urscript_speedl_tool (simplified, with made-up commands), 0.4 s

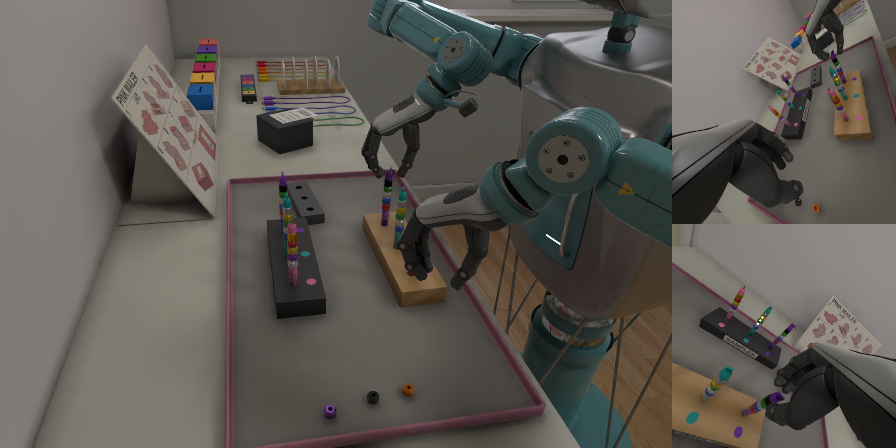R 109 390 801, 0 100 0, -100 0 7, 25, tips 15 27 125, 24 67 126, 6 67 125. L 138 367 472, 0 100 0, 83 0 -55, 27, tips 15 -26 124, 23 -68 125, 6 -68 125. Base. Camera 547, 1 54 84, 100 -3 0

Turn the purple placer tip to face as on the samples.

right: speedl(in_tool([0.000, -0.002, 0.000, 0.00, 0.00, 0.00]), a=5)
right: rq_move(216)
right: set_thumb([0.000, 0.015, -0.001])
right: set_index([0.000, -0.016, 0.001])
right: set_middle([0.000, -0.011, -0.001])
left: speedl(in_tool([0.000, 0.000, 0.000, 0.00, 0.00, 0.00]), a=5)
left: rq_move(183)
left: set_thumb([0.000, 0.000, 0.000])
left: set_index([0.000, 0.000, 0.000])
left: set_middle([0.000, 0.000, 0.000])
set_base([0.000, 0.000, 0.000])
